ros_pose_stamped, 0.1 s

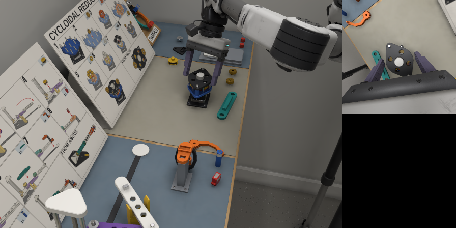R 609 106 86, 9 35 -93, 97 -25 0, 80. Camera 399 1013 697, 24 -74 -63, -95 -32 2
pose: {position: {x: 0.6089, y: 0.1058, z: 0.0855}, orientation: {x: -0.777, y: -0.602, z: -0.143, w: 0.114}}
gripper: {position: 0.0804}

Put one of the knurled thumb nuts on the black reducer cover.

pose: {position: {x: 0.6089, y: 0.1058, z: 0.0890}, orientation: {x: -0.777, y: -0.602, z: -0.143, w: 0.114}}
